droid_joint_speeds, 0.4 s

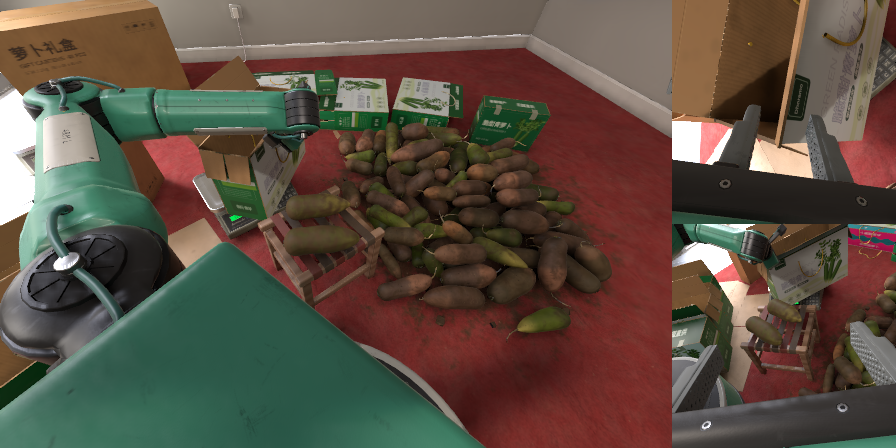R joints 69 25 -26 93 -71 88 -24, 584 -80 702, -8 92 -39, 99 5 -9, 110. L joints 88 78 -95 117 -138 110 48, 488 579 441, 10 78 -62, 30 -62 -73, 40. Torso joints 52. Camera 108 45 841, 50 40 -77, 62 -78 0

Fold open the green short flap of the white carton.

[0.00, 0.00, 0.00, 0.00, 0.00, 0.00, 0.00, 0.00, -0.09, -0.07, -0.03, -0.02, -0.03, -0.05, 0.08, 0.63, 0.000]
